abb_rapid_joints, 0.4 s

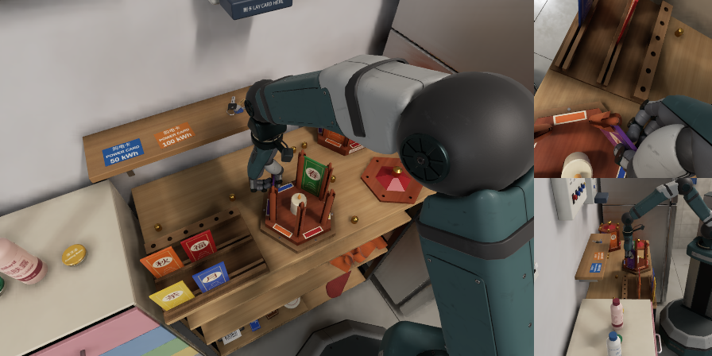R joints 47 30 95 54 -62, 376 -369 143, -58 -16 -80, 77 21 -60, 0, tips 20 60 114, 23 71 98, 5 73 104. Torso joints 576. Base. Camera 317 54 730, 13 -58 -80, -98 -20 -1
MoveAbsJ [46.8,30.4,95.2,54.2,-62.3], vmax, fine, tool0;
g_MoveTo 0.0;
Set_thumb [20.1,60.5,114.3];
Set_index [22.8,71.3,97.7];
Set_middle [4.7,72.6,103.7];
Set_torso [576.3];
Set_base [0.0,0.0,0.0];

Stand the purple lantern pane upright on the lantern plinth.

MoveAbsJ [46.8,30.4,95.3,54.1,-62.3], vmax, fine, tool0;
g_MoveTo 11.0;
Set_thumb [16.3,44.6,122.4];
Set_index [22.8,70.9,97.7];
Set_middle [4.7,73.1,103.7];
Set_base [0.1,0.0,0.0];
